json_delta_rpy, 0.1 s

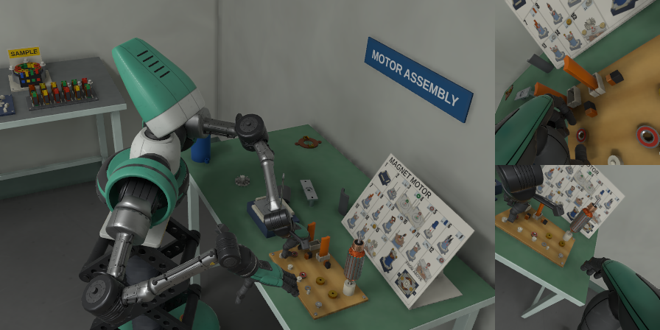R 409 -411 169, 1 1 -100, 90 43 1, 96, tips 16 -23 118, 21 116 118, 4 117 119, -12 117 116, -28 113 96. L 489 -79 20, -11 10 -99, -68 -73 0, 19, tips 17 -23 106, 17 -70 108, 6 -44 74, -10 -41 66, -22 -39 59. Base. Camera 414 -1354 1161, -6 84 -54, 100 9 3

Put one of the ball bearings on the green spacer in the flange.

{"left": {"position": {"x": 0.7, "y": 0.1, "z": -2.7}}}
